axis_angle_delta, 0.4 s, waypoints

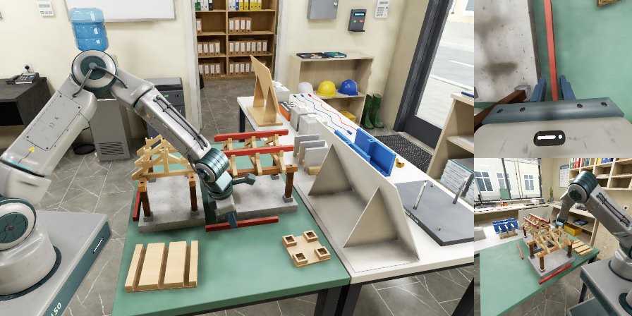R 544 241 34, 21 19 -96, 26 -96 -13, 28. Base. Camera 606 -452 637, -6 87 -49, 100 7 0

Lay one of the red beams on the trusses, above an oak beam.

position: 0.0 0.1 -0.9; rotation: 0.66 -0.27 0.70 0.1
base: 0.0 0.0 0.0
